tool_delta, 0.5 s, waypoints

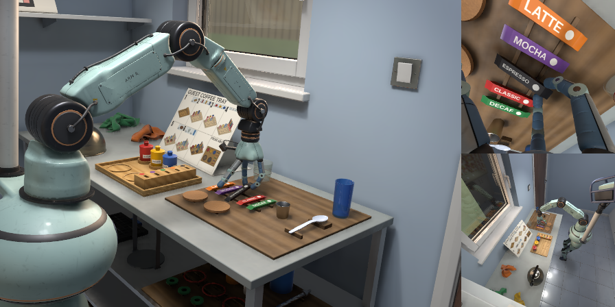R 82 511 1421, 0 100 -1, 75 1 66, 88, tips 0 -117 123, 17 9 147, -18 10 147. Base. Camera 560, 1 28 96, 100 -5 0

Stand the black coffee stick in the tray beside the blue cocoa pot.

R499455445500500500498t500500500i499500500m501499500 B500500500
